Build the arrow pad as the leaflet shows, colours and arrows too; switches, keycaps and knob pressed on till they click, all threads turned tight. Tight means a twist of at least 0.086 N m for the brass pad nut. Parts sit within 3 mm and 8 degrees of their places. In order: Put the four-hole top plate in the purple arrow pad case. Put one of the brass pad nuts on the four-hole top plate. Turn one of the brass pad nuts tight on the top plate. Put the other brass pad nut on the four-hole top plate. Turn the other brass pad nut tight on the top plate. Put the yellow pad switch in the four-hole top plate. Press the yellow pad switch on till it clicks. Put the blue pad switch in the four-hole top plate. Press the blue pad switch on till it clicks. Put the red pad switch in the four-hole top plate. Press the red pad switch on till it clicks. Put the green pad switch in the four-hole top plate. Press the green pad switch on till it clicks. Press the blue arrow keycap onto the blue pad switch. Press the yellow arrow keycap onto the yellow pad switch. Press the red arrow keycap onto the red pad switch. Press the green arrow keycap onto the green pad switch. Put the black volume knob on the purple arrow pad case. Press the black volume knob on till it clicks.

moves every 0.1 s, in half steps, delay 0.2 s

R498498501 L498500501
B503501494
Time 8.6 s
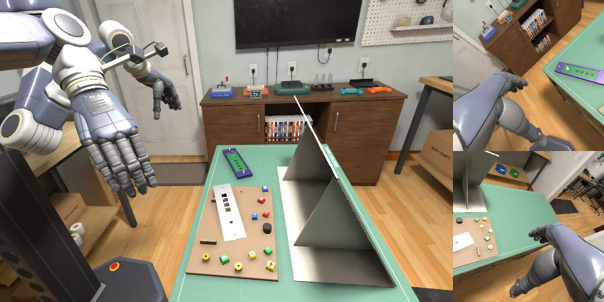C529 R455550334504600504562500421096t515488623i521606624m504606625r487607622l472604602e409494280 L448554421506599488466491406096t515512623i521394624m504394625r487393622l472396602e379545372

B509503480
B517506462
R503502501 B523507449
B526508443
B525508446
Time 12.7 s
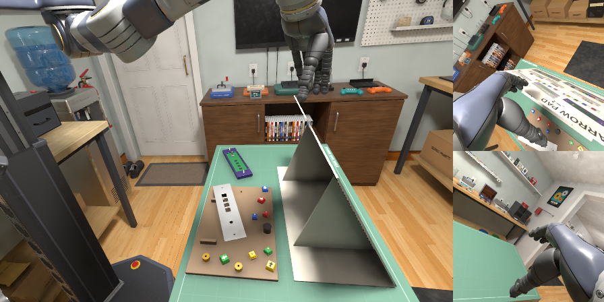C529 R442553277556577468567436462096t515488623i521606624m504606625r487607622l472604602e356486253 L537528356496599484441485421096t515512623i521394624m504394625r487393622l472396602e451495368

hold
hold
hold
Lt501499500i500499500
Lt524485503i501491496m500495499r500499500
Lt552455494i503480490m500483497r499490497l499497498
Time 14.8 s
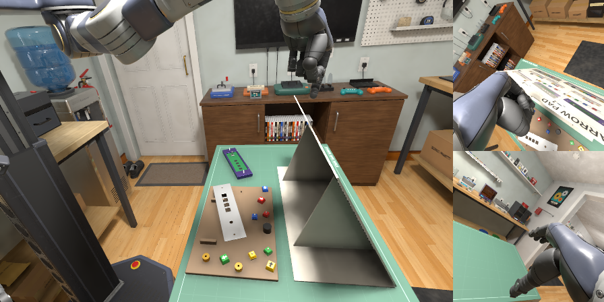C529 R442553277556577468567436462096t515488623i521606624m504606625r487607622l472604602e357486253 L537528356496599484441485421000t524454581i517450625m506457575r490460568l478461562e451496368

L467516515505512497500
L449526521510518493500
L436532526512524492500e416580457
L424544531513530491500e408588465
L419558537516534487500e395600478
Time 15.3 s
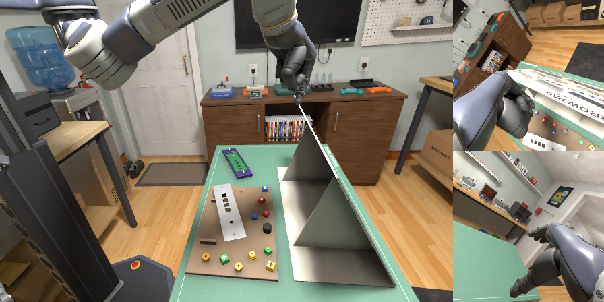C529 R442553277556577468567436462096t515488623i521606624m504606625r487607622l472604602e357486253 L529533360498599489432491427000t521455580i517452624m506457575r490460566l478461559e442506361

L424574541514538486500
L431586541514542486500
L437592542513544484500
L438596541510544482500
L441594541508542483500
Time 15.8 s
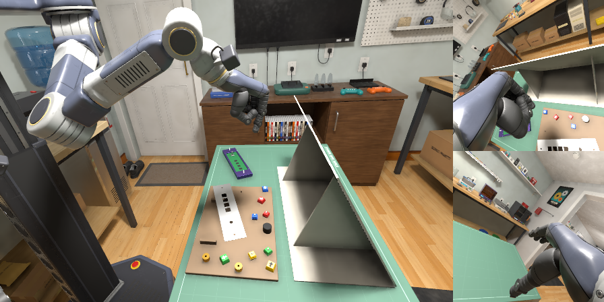C529 R442553277556577469567436462096t515488623i521606624m504606625r487607622l472604602e357486253 L509552369509600501411509456000t521455580i517452624m506457575r490460566l478461559e413534358

L443590540506540484500e408596615
L451580535505534485500e420570615
L463562527502526489500e445554613
L470550520502522492500e460538603
L473548518500520493500e457518576
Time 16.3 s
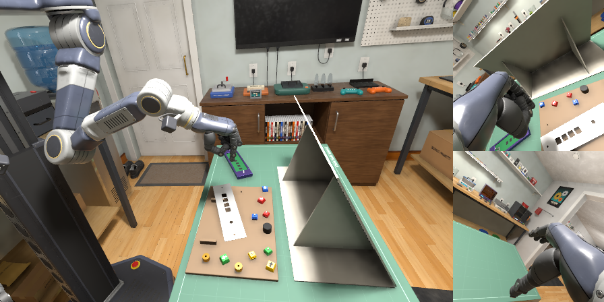C529 R442553277556577468567436462096t515488623i521606624m504606625r487607622l472604602e357486253 L495575378526597502404526492000t521455580i517452624m506457575r490460566l478461559e388562385

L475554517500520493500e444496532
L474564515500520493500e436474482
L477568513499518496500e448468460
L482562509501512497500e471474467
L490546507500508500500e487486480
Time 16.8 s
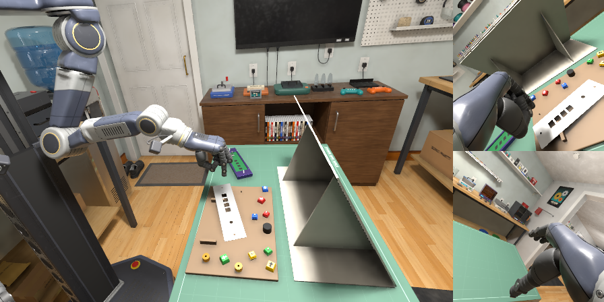C529 R442553277556577468567436462096t515488623i521606624m504606625r487607622l472604602e357486253 L489590382533594496406533511000t521455580i517452624m506457575r490460566l478461559e373565400

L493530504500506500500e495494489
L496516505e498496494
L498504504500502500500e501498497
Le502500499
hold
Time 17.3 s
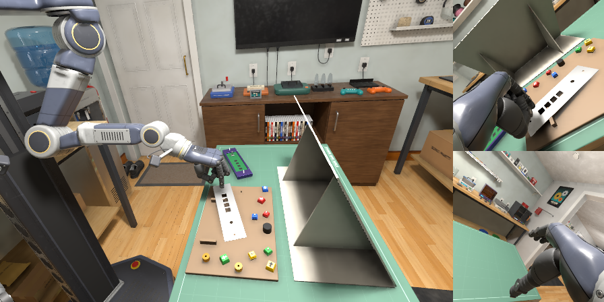C529 R442553277556577468567436462096t515488623i521606624m504606625r487607622l472604602e357486253 L487600383534594494407534516000t521455580i517452624m506457575r490460566l478461559e369561395

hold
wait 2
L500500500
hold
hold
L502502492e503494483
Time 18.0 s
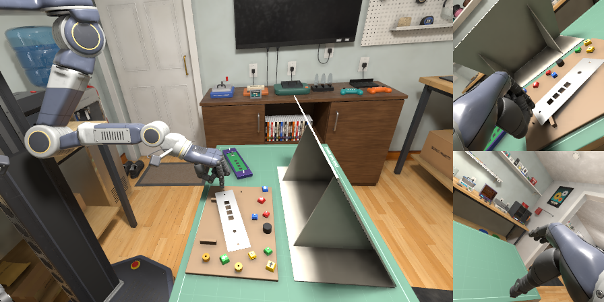C529 R442553277556577468567436462096t515488623i521606624m504606625r487607622l472604602e357486253 L487600382534594494408534517000t521455580i517452624m506457575r490460566l478461559e369561394

L506506477e509486463
L511512462e516476441
L514516452e519474437
L515518457e517482457
L510522472e514492481
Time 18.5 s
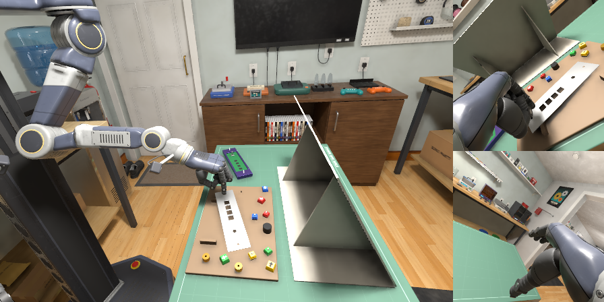C529 R442553277556577468567436462096t515488623i521606624m504606625r487607622l472604602e357486253 L489602376533594494407534517000t521455580i517452624m506457575r490460566l478461559e371558387

L502524489e508500497
L500522500e505506504
L502516503e508506504
L506510501e510504501
L511508498i499497501e513504498
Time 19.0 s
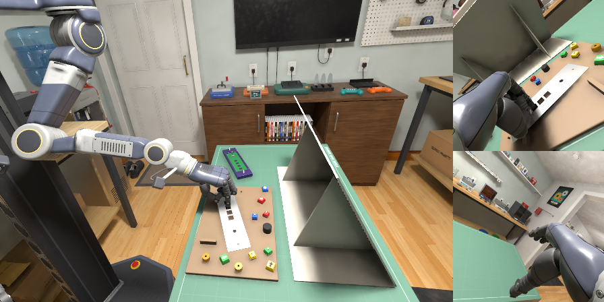C529 R442553277556577468567436462096t515488623i521606624m504606625r487607622l472604602e357486253 L491608370533594494407534517000t521455580i517452624m506457575r490460566l478461559e374556381

L513506498e516506499
L514506500e518506498
L516506499i500498501e518504498
L516502499e517502496
L513500498i500502500e516502495
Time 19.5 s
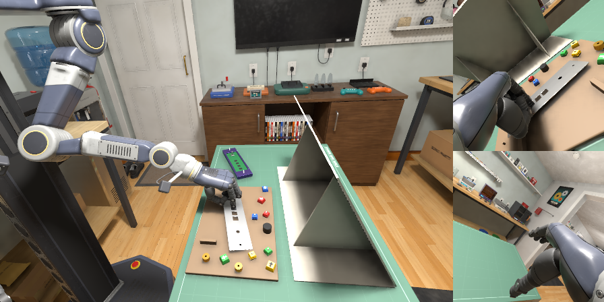C529 R442553277556577468567436462096t515488623i521606624m504606625r487607622l472604602e357486253 L495610369533594494407534517000t521455580i517449625m506457575r490460566l478461559e377557381

L510500501e511502495
L506500498i500503499e508502497
Li500501500e504500499
Li500501500
Li500501500
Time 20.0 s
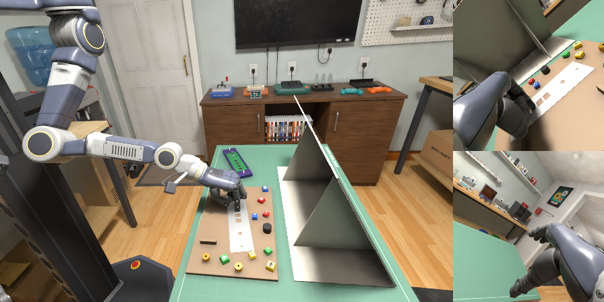C529 R442553277556577468567436462096t515488623i521606624m504606625r487607622l472604602e357486253 L498610369534594494408534517000t521455580i517452624m506457575r490460566l478461559e381558380

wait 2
L495500503
L491500504
L487500502
L486500500
L487500499
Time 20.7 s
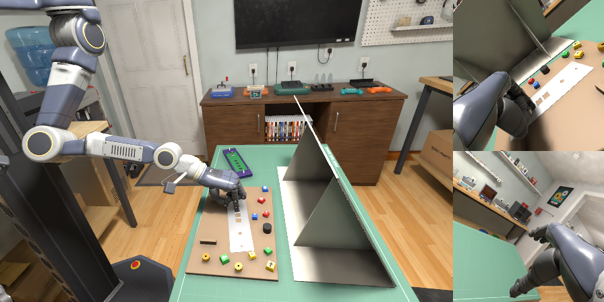C529 R442553277556577468567436462096t515488623i521606624m504606625r487607622l472604602e357486253 L497610369534594494408534517000t521456580i517453624m506457575r490460566l478461559e380558381

L491500497
L493500497i500499500
L494500499i500499500
L496500501
hold
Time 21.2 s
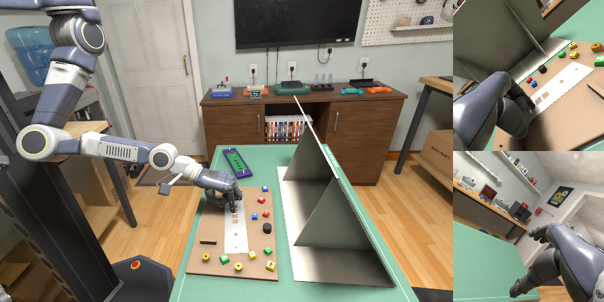C529 R442553277556577468567436462096t515488623i521606624m504606625r487607622l472604602e357486253 L494610368534594494408534517000t521456580i517452624m506457575r490460566l478461559e377556380

Li500498501
hold
Li500499500
L497500499i500501500
R499498503 L494500499
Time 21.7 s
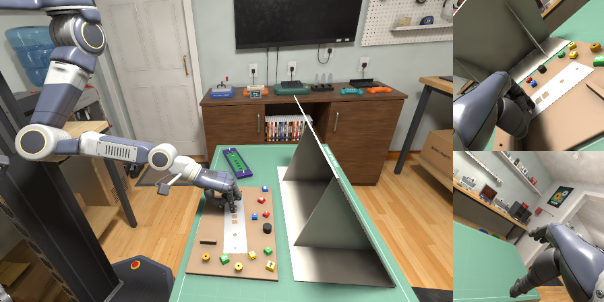C529 R442553277556577468567436462096t515488623i521606624m504606625r487607622l472604602e357486253 L494610368534594494408534517000t521456580i517451625m506457575r490460566l478461559e377556380

hold
L496500501
L496498501i500502499
L498492501i500503499
L500482500499498503500
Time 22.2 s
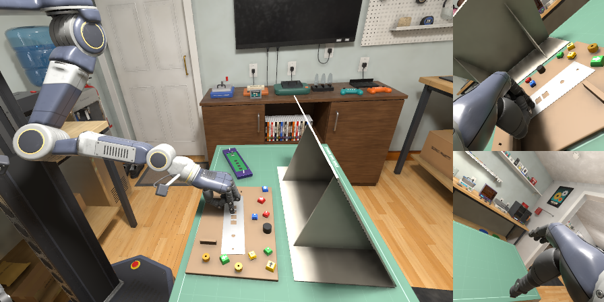C529 R442553277556577468567436462096t515488623i521606624m504606625r487607622l472604602e357486253 L493610367534594494408534517000t521456580i517450625m506457575r490460566l478461559e376556380

L501474497500498507500
L502470484502496518500
L505468475504494528500i500499500
L509466470506492534500
L509468470506492534500
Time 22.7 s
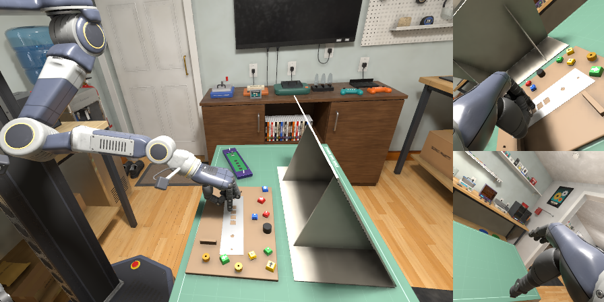C529 R442552277556577468567436462096t515488623i521606624m504606625r487607622l472604602e357486253 L493605364524597496404525515000t521456580i517453624m506457575r490460566l478461559e379550372

L508474476504494528500i500501500
L505482485502496521500i500502500
L501488494i500501500
L498494501501498502500i500499500
hold
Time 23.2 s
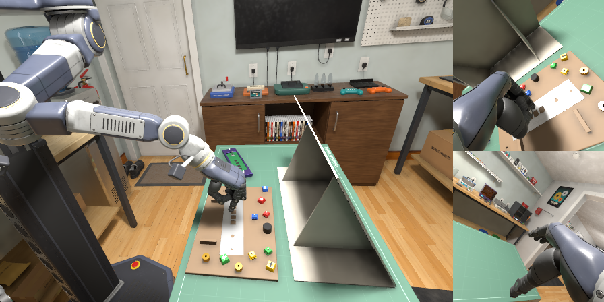C529 R442553277556577468567436462096t515488623i521606624m504606625r487607622l472604602e357486253 L494598357499600500400499510000t521456580i517453624m506457575r490460566l478461559e394527353

L498500501500500500500
hold
Li500498501e493532514
Le485564532
L498500504e484576542
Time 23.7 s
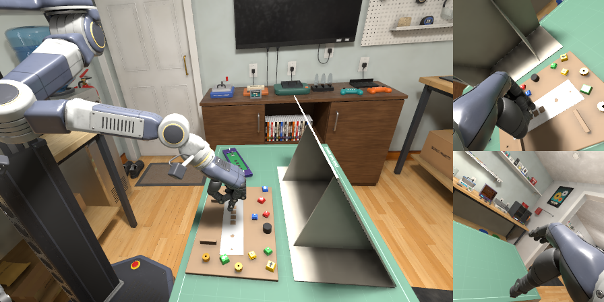C529 R442553277556577468567436462096t515488623i521606624m504606625r487607622l472604602e357486253 L494598357499600500400499509000t521456580i518454624m506457575r490460566l478461559e395526352

Le490574547
Le496572553
Le501568557
Le507562558
Le512556559
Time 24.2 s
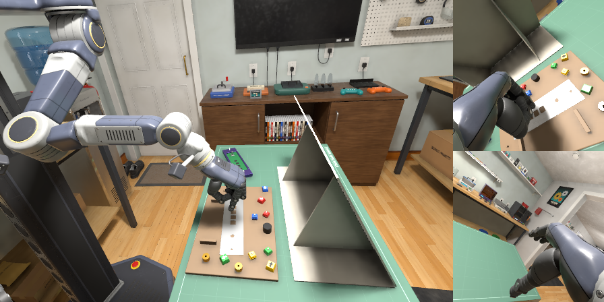C529 R442552277556577468567436462096t515488623i521606624m504606625r487607622l472604602e357486253 L494598357499600501400499509000t521456580i518452625m506457575r490460566l478461559e391545364

Le518552560
Le521546558
Le523540557
Le526534555
Le527528552
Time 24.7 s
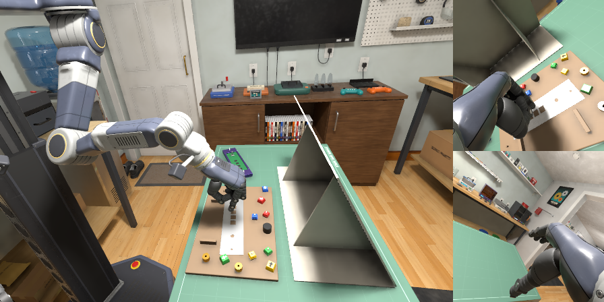C529 R442553277556577468567436462096t515488623i521606624m504606625r487607622l472604602e357486253 L494598357499600501400499509000t521456580i518452625m506457575r490460566l478461559e394560380

Le526522547
Le526518543
Le525514538
Le525512534
Le524508532
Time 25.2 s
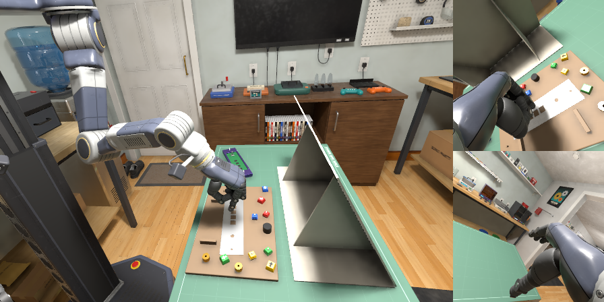C529 R442553277556577468567436462096t515488623i521606624m504606625r487607622l472604602e357486253 L494598357499600500400499509000t521456580i518452625m506457575r490460566l478461559e401567394

hold
hold
hold
Lt500500502i499497501
Lt500501515i498483504
Lt497517537i497468504
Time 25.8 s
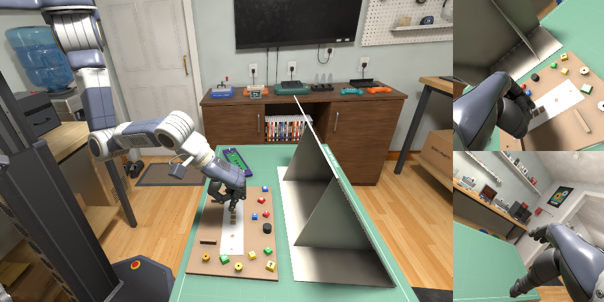C529 R442553277556577468567436462096t515488623i521606624m504606625r487607622l472604602e357486253 L494598357499600500400499509000t521456580i518452625m506457575r490460566l478461559e405569401

Lt495545541i498452499
Lt495551526i500463497l501500500
Lt497538506i500474495
Lt499518498
Lt500507498
